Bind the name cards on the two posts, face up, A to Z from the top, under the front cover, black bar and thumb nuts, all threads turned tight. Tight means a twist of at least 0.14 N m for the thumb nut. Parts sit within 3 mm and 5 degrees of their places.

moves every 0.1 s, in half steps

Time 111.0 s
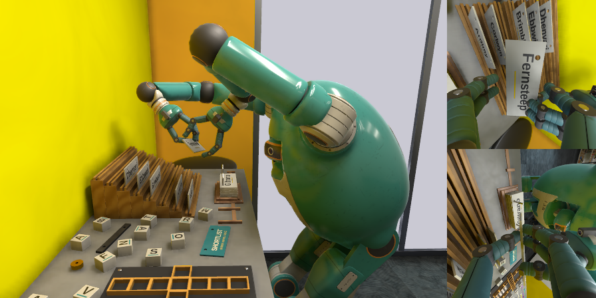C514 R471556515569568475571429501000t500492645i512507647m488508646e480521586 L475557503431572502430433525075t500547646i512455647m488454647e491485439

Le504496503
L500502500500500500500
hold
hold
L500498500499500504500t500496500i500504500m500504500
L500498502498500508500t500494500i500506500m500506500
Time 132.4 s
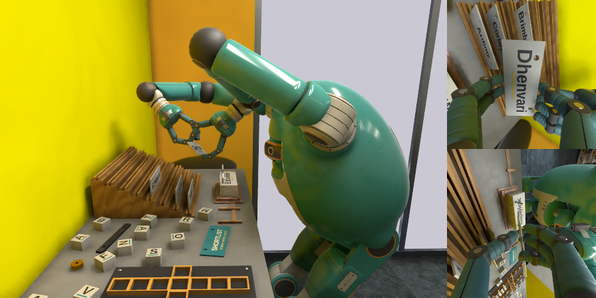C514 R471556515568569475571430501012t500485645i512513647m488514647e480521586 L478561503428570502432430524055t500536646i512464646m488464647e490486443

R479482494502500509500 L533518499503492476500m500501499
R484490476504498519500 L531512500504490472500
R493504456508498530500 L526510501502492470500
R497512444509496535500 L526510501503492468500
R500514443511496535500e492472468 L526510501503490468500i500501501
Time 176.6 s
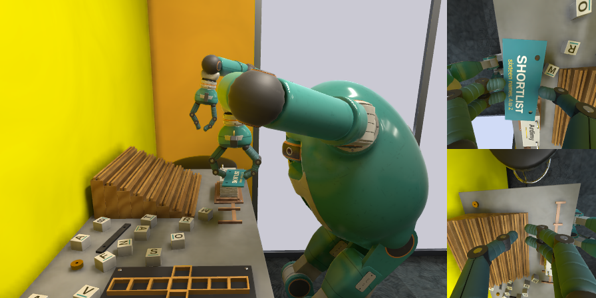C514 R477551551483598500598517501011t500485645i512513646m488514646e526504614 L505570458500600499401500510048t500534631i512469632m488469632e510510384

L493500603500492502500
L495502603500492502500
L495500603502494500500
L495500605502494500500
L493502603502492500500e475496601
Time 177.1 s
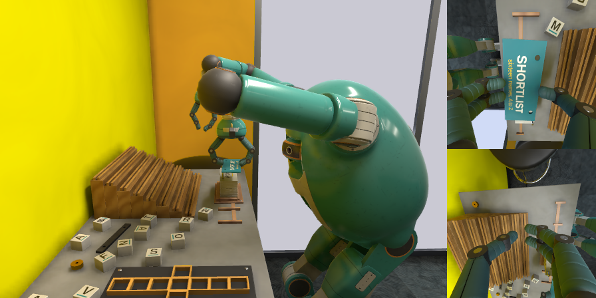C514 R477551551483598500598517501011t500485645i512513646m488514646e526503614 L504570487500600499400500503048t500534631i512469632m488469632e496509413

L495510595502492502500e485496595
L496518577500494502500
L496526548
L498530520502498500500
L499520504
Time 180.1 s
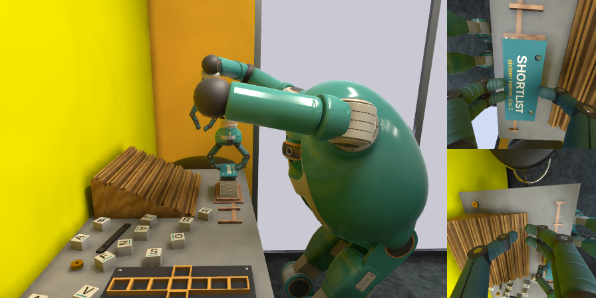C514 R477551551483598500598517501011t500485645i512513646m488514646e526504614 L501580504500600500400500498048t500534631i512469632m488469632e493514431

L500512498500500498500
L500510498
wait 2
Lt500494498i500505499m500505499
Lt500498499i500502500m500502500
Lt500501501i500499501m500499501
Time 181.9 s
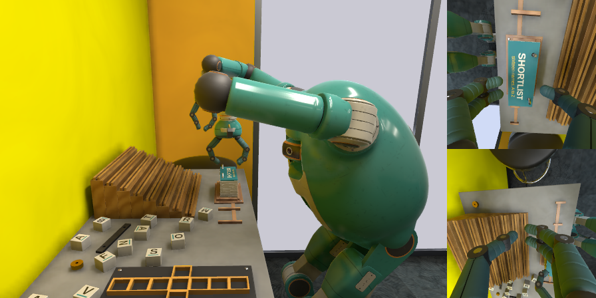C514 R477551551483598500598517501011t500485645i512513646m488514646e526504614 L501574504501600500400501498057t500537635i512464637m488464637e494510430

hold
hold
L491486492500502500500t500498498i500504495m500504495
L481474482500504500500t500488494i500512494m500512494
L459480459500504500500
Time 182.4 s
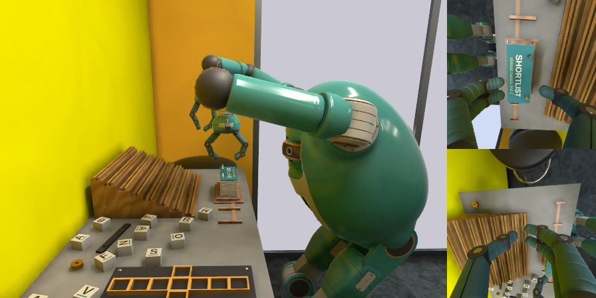C514 R477551551483598500598517501011t500485645i512513646m488514646e526504614 L499569502501600500400501499048t500534633i512469633m488469633e494509428

L439496439500506500500i500509498m500509498
L427502426500506500500i500506499m500506499
L425502425500506500500t500498500
L427502426500506500500t500495500i500500499m500500499
L427502426500506500500t500493499i500501499m500501499
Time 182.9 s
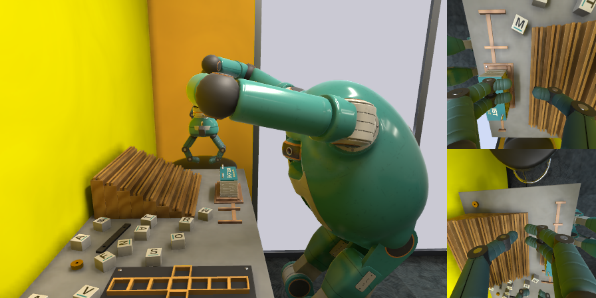C514 R477551551483598500598517501011t500485645i512513646m488514646e526504614 L481569482501600500400501505029t500524629i512478630m488478631e497512410

L425502425500506500500t500498500i500501500m500501500
L427504426500506502500t500501500i500502500m500502500e515502458
L427502426500506502500t500499499i500504499m500504499
L425500425500506502500t500500499i500501500m500501500
L427502428500506502500t500500501
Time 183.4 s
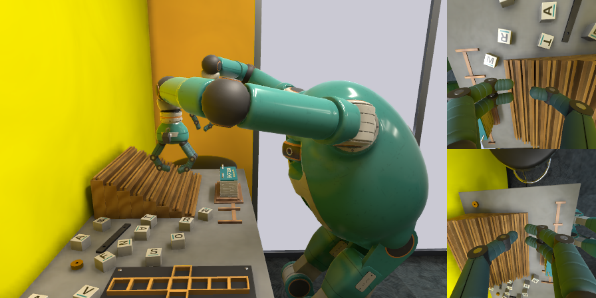C514 R477551551483598500598517501011t500485645i512513646m488514646e526504614 L461570461501600500401501511023t500521628i512481630m488481630e500514399

L425504425500506502500t500501501i500499501m500499501
L425502425500506500500
L425502425500506500500
L427504428500506502500
L429508430499506504500
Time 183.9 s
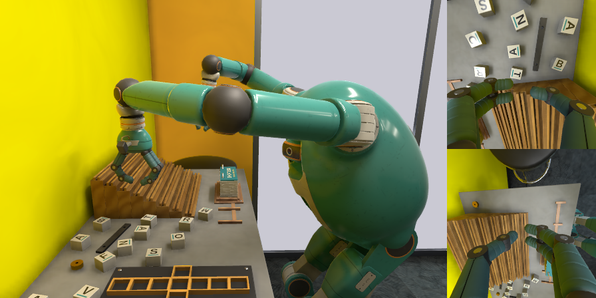C514 R477551551483598500598517501011t500485645i512513646m488514646e526504614 L440571440501600500401501516025t500522629i512480631m488480631e500517397

L438522436
L448538446500504502500
L463554464
L477560481
L489556492
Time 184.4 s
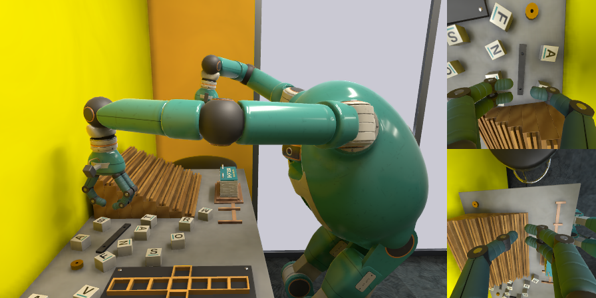C514 R477551551483598500598517501011t500485645i512513646m488514646e525504614 L428582427500600501402500519025t500522629i512480631m488480631e498524401

L496546497
L500526500
hold
hold
L500500502500502500500
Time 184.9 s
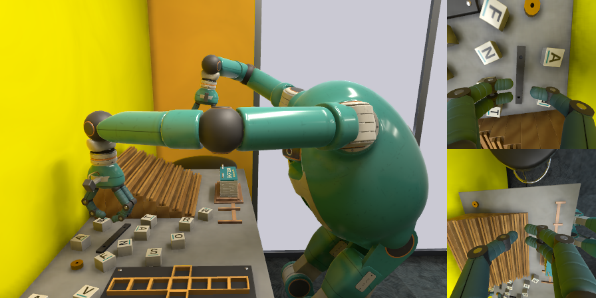C514 R477551551483598500598517501011t500485645i512513646m488514646e525504614 L428589427500600500402500519025t500522629i512480631m488480631e498527401

hold
hold
L500498500
hold
hold
hold
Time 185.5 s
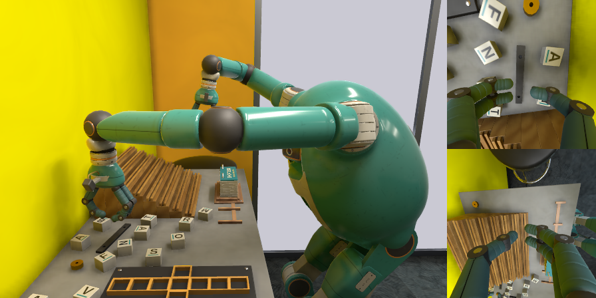C514 R477551551483598500598517501011t500485645i512513646m488514646e525504614 L428589427500600500402500520025t500522629i512480631m488480631e497527401

L501512494
L502526490
L502536490
L502540492
L501542496
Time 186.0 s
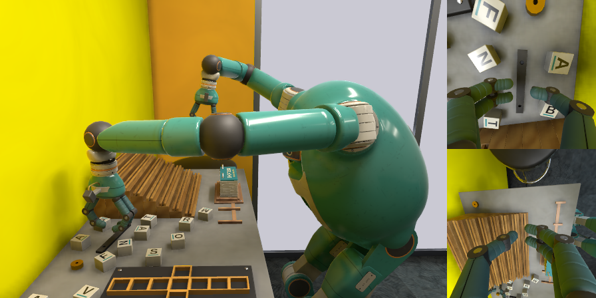C514 R477551551483598500598517501011t500485645i512513646m488514646e525504614 L428596425500600500402500520025t500522629i512480631m488480631e498531400

L500536498
L500530500
L500520500
L500512500500498500500
hold
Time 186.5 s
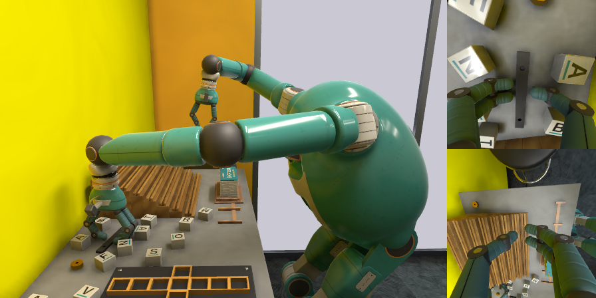C514 R477551551483598500598517501011t500485645i512513646m488514646e526504614 L428603425500600500402500519025t500522629i512480631m488480631e498534401

L500500500
hold
hold
L500502500
hold
L500502500
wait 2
Lt500495500i500505500m500505500
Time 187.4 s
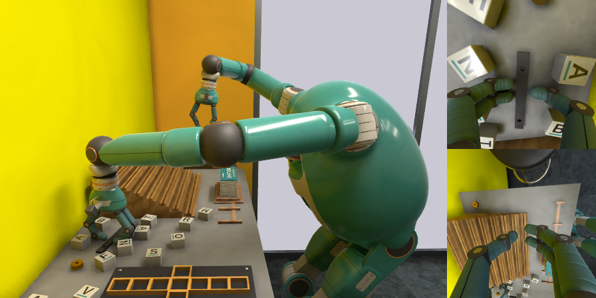C514 R477551551483598500598517501011t500485645i512513646m488514646e525504614 L428603425500600500402500519025t500522629i512480630m488480631e498534401

hold
Lt500495500i500505500m500505500
Lt500497500i500505500m500505500
Lt500497500i500505500m500505500
Lt500499499i500501499m500502499
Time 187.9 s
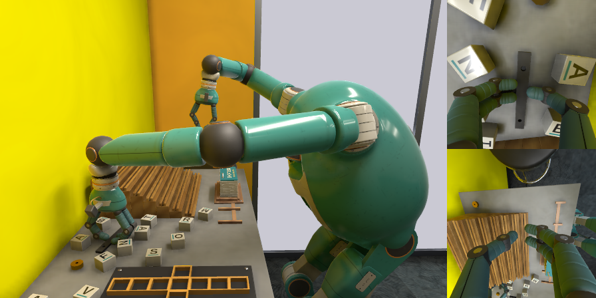C514 R477551551483598500598517501011t500485645i512513646m488514646e525504614 L428603425500600500402500519013t500516630i512486631m488486631e498534401

Lt500496497i500503498m500503498
Lt500499498i500501499m500501499
Lt500497499i500503499m500502499
hold
hold
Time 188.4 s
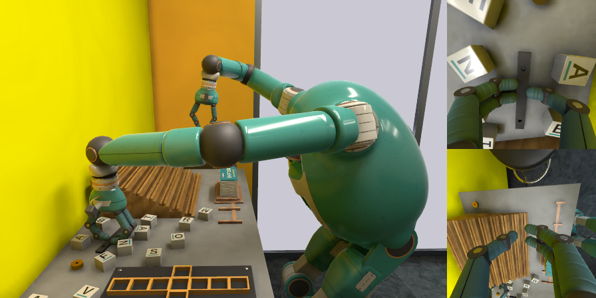C514 R477551551483598500598517501011t500485645i512513646m488514646e525504614 L428603425500600500402500519012t500516629i512487630m488487630e498534401

L500488500
L500472500
L500444500m500503500
L500420500t500497498i500503499m500503499
L500404500t500496498m500504499
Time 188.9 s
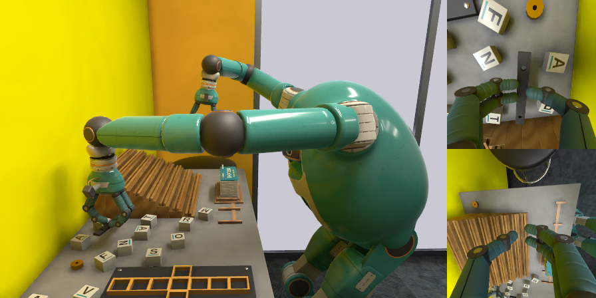C514 R477551551483598500598517501011t500485645i512513646m488514646e525504614 L428589425500600500402500519011t500515629i512487630m488487631e498529400

L502402500t500495498i500504499m500504498
L510400510t500495497m500505497
L522410523t500494497i500505498
L540436543498496500500t500493496m500506497e512456490
L557462559498494500500i500506497
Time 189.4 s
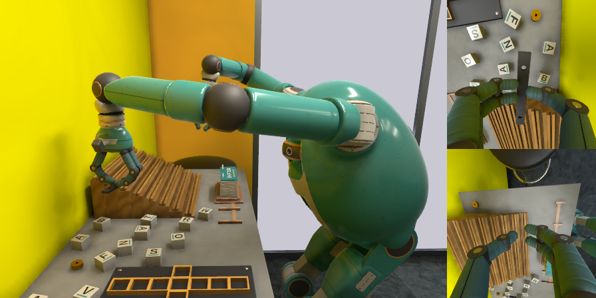C514 R477551551483598500598517501011t500485645i512513646m488514646e526504614 L435566432499600499401499517011t500515630i512487630m488487631e500516399

L568486569500494498500t500492495m500507496
L569502573502494498500t500491495i500507497
L569508573500494498500m500508496
L569508573500494498500
L570506576500494498500t500490494i500508496m500509496
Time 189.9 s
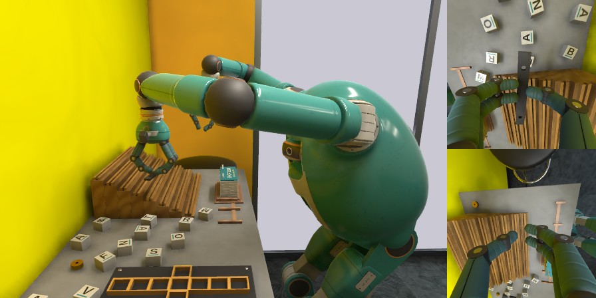C514 R477551551483599500598517501011t500485645i512513646m488514646e526504614 L454567452500600500401500512011t500515630i512488631m488488631e502513396

L571506574500494498500t500489493
L571506574500494498500m500509495
L569508573500494500500t500488493i500509496
L567506573500494500500t500489493
L569506573500494498500i500508496
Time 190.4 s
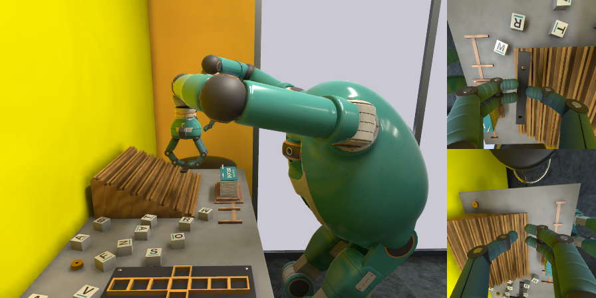C514 R477551551483598500598517501011t500485645i512513646m488514646e526504614 L473568473500600499400500506011t500515630i512488631m488488631e499512403

L569506573500494498500
L569508573500494500500t500490494e488486551
L569506573500494500500i500507496m500508495e488488559
L567508571500494498500e488496559
L560516563500494498500
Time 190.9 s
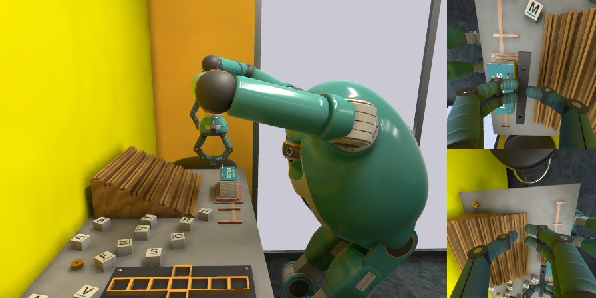C514 R477551551483599500598517501011t500485645i512513646m488514646e525504614 L490570492500600500400500501011t500515630i512488631m488488631e495510419

L549524551500496500500i500507497
L530530533
L512530513
L504518501
L500506500
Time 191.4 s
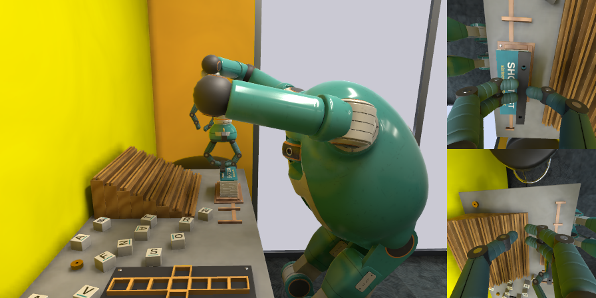C514 R477551551483598500598517501011t500485645i512513646m488514646e525504614 L497577500500600499400500499011t500515630i512488631m488488631e494513427

hold
hold
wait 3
L500504500
L500508500502498500500
L500510500
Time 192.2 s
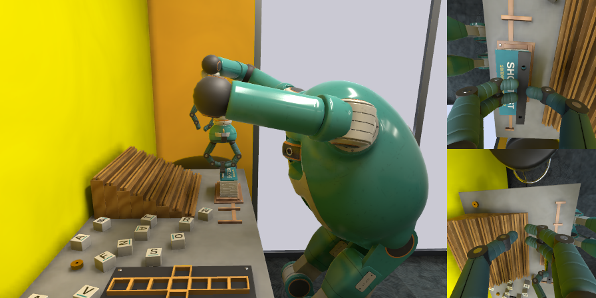C514 R477551551483598500598517501011t500485645i512513646m488514646e525504614 L497577500500600500400500498011t500515630i512488631m488488631e493513426

L498510500
L500512500
L500512500
hold
hold
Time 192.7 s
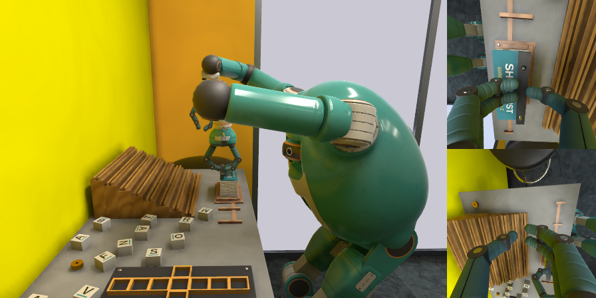C514 R477551551483598500598517501011t500485645i512513646m488514646e525504614 L497580500500600500400500498011t500515630i512488631m488488631e493515426

hold
L500502500502500500500
L500504498504500499500
L500506498506500499500
L500504498506500499500
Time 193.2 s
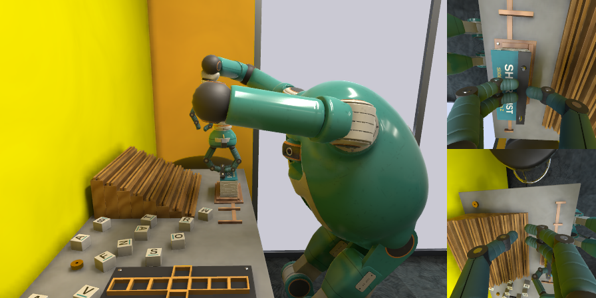C514 R477551551483598500598517501011t500485645i512513646m488514646e525504614 L497581500500600504400500498011t500515630i512488631m488488631e493516424

L502502498
hold
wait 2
Lt500495497i500503499m500504498
Lt500501500i500501500m500501500
Lt500502500i500498500m500498500
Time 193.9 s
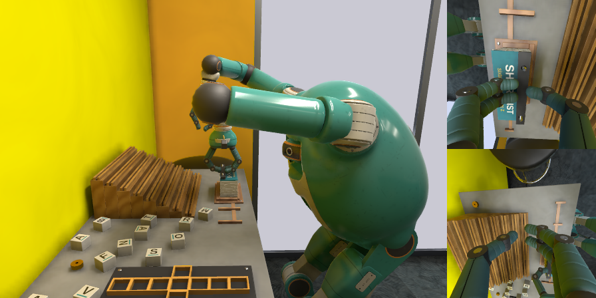C514 R477551551483598500598517501011t500485645i512513646m488514646e525504614 L497581500500600505400501498011t500516630i512488631m488488631e493516423

Lt500503500i500497500m500497500
Lt500506500i500493500m500493500
Lt500507500i500491500m500491500
Lm500493500
Lt500502500
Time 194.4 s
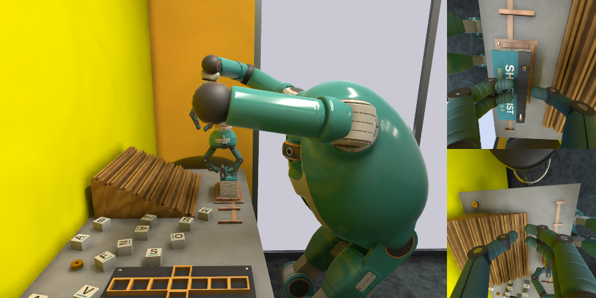C514 R477551551483598500598517501011t500485645i512513646m488514646e525504614 L497581500500600505400501498027t500523630i512479631m488479631e493516423

hold
hold
L500490500
L500472500
L500458500
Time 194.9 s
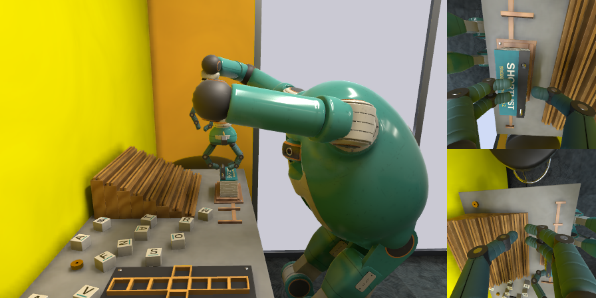C514 R477551551483598500598517501011t500485645i512513646m488514646e525504614 L497578500500600505400501498029t500523630i512478631m488478631e493515423

L500456500
L500466500
hold
hold
L500500500
hold
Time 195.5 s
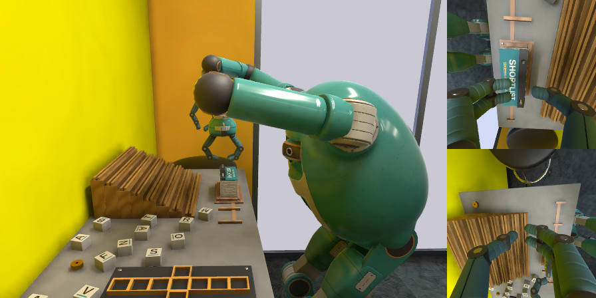C514 R477551551483598500598517501011t500485645i512513646m488514646e525504614 L497571500500600505400500498029t500523630i512478631m488478631e494511423

B504500500
B516499500
B527498500
B529498500
B520499500
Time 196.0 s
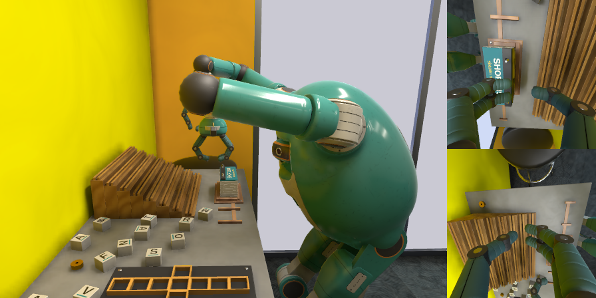C514 R467551551483599500599517501011t500485645i512513646m488514646e516504614 L487572500501600505400501498029t500523630i512478631m488478631e485511423

hold
hold
hold
hold
hold
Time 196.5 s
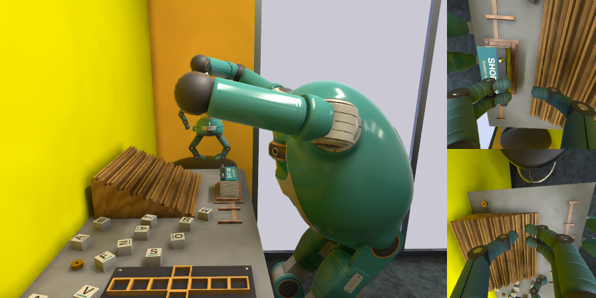C514 R467551551483598500598517501011t500485645i512513646m488514646e514504614 L486571500500600505400500498029t500523630i512478631m488478631e483511423

hold
hold
hold
hold
hold
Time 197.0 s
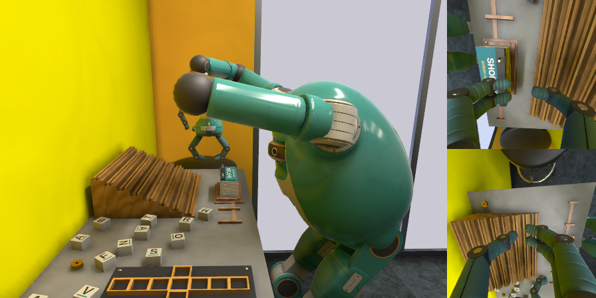C514 R466551551483598500598517501011t500485645i512513646m488514646e514504614 L486571500500600505400501498029t500523630i512478631m488478631e483511423

Lt500506506i500494506m500494506
Lt500520514i500478515m500478515
Lt500539516i500461516m500460516
Lt500542509i500457508m500457508
hold
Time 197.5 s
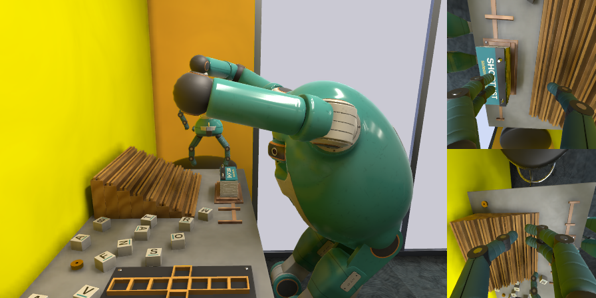C514 R466551551483598500598517501011t500485645i512513646m488514646e514504614 L486571500500600505400501498103t500560648i512440648m488440648e483511423

Lt500515498i500486498m500486498
hold
hold
L494486491496490501500t500496500i500504500m500504500
L484474478490482500500t500488500i500512500m500512500
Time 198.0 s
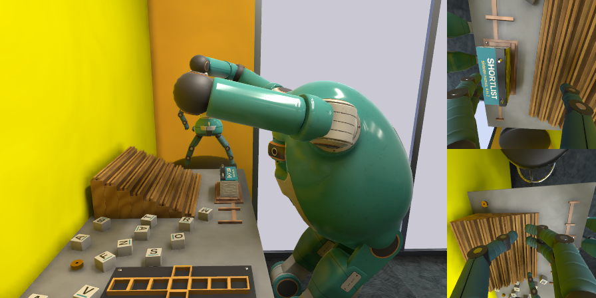C514 R466551551483598500598517501011t500485645i512513646m488514646e514504614 L486571499500600504400501497126t500575646i512427647m488426647e483510423

L467480452492478500500i500512500m500512500
L450494426498478500500t500491499i500511499m500511499
L440500414500478500500t500493500i500511500m500511500
L438500412500478500500t500494500i500511500m500512500
L440502412500478500500t500494500i500512500m500512500
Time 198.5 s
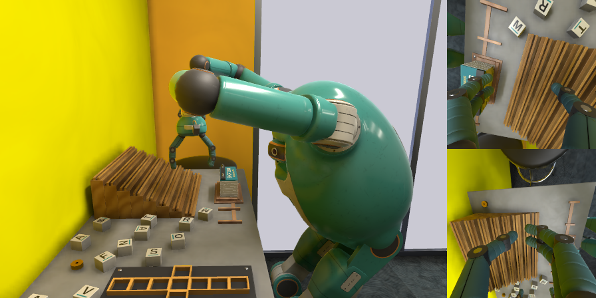C514 R466551551483598500598517501011t500485645i512513646m488514646e514504614 L472568479500600500403500474095t500558646i512447647m488447647e487510407

L440502412500478500500t500493500i500512500m500512500
L438500412500476500500t500492500i500512500m500512500
L438500414500478502500t500492500i500512500m500512500
L440502414500478502500t500491499i500512500m500512500
L440502412500478500500t500491499i500512500m500512500
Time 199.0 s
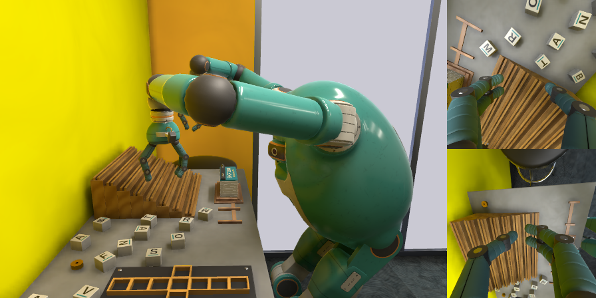C514 R466551551483598500598517501011t500485645i512513646m488514646e514504614 L456568455500600501411500454065t500547646i512465647m488465647e494512391

L438502412500478500500t500491500i500505500m500505500e520502471
L437500411500476502500t500489500i500505500m500505500e515498479
L438500412500476502500t500488500i500504500m500504500
L440502414498478500500t500488500
L438500412498478502500t500494499i500507499m500507499
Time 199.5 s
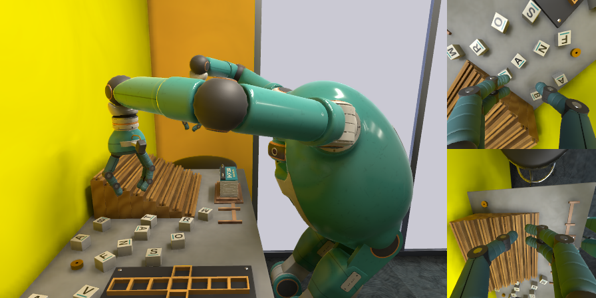C514 R466551551483598500598517501011t500485645i512513646m488514646e514504614 L439569430501600500424501436040t500530646i512474647m488474647e498513385

L440500414500478502500t500498500i500501500m500501500
L438500412500478502500t500498500
L440506416500478502500
L446520424500478502500
L456538438498480502500
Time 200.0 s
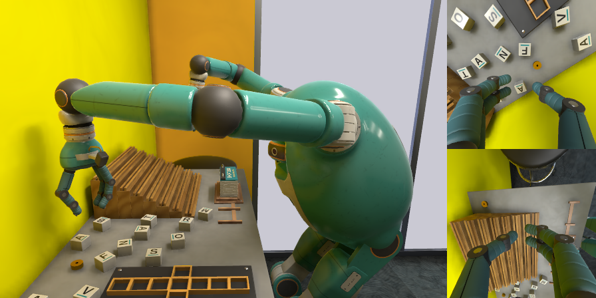C514 R466551551483598500598517501011t500485645i512513646m488514646e514504614 L423571406500600501439501421034t500526645i512475647m488475647e495517387

L468552457498486502500
L481562476
L490558490
L497546495
L500526500
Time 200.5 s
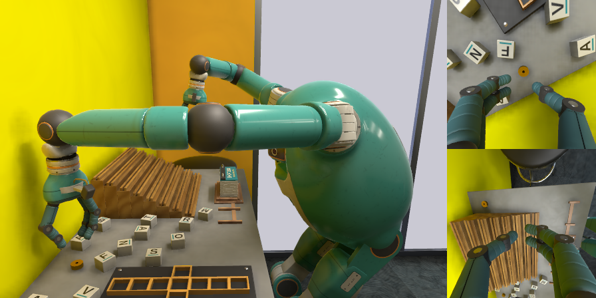C514 R466551551483598500598517501011t500485645i512513646m488514646e514504614 L419586399500600500444500417034t500526645i512475647m488475647e492525390

hold
hold
hold
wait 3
L501516494
L502532488
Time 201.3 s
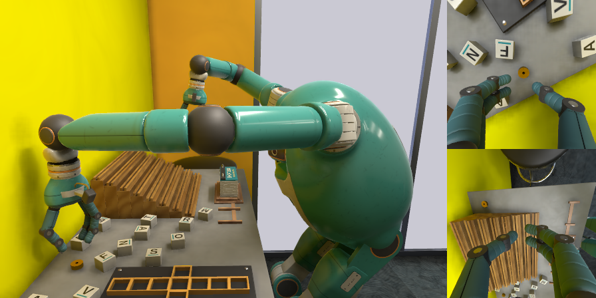C514 R466551551483598500598517501011t500485645i512513646m488514646e514504614 L419588399500600500444500417034t500526645i512475647m488475647e492526389

L503542486
L502540490
L503536496
L500528500
L500516500
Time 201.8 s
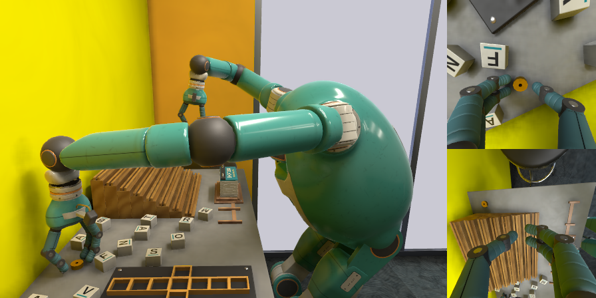C514 R466551551483598500598517501011t500485645i512513646m488514646e514504614 L419598397500600500444500417034t500526645i512475647m488475647e493530389

hold
hold
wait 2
Lt500492500i500505500m500505500
Lt500490500
Lt500495500i500505500m500505500
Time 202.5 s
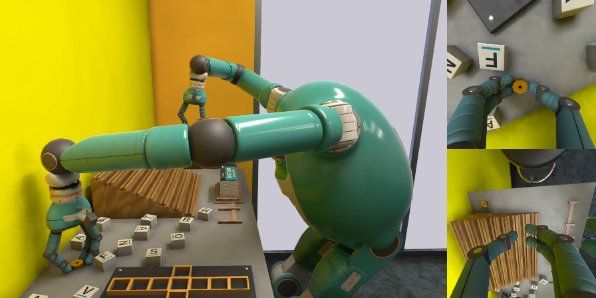C514 R466551551483598500598517501011t500485645i512513646m488514646e514504614 L419598397500600500444500417023t500519645i512479647m488479647e493531389

Lt500496500i500505500m500505500
Li500505500m500505500
Lt500497499i500502499m500502499
Lt500489496i500507497m500508497
Lt500481492i500513495m500514495
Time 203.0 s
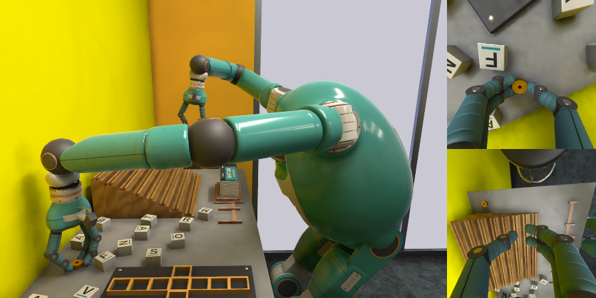C514 R466551551483598500598517501011t500485645i512513646m488514646e514504614 L419598397500600500444500417016t500516645i512483646m488483646e493531389

Lt500482492i500513495m500514495
Li500514495m500515494
Lt500485493i500513495m500513495
Lt500486494i500512496
Lm500512496
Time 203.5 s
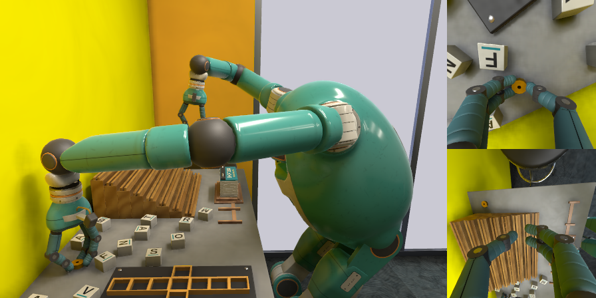C514 R466551551483598500598517501011t500485645i512513646m488514646e514504614 L419598397500600500444500417014t500514644i512484646m488483646e493531389

L500490500t500487494i500511496
L500472500
L500446500t500487495
L500422500
L503406505
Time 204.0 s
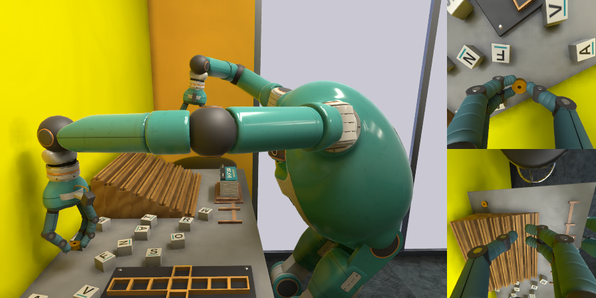C514 R466551551483598500598517501011t500485645i512513646m488514646e514504614 L419584397500600500444500417014t500515645i512484646m488483646e493525388

L510402512
L520416531t500488495i500510497m500510497
L535440556i500509497e517460485
L546466575500500498500e517468485
L552486584t500489495
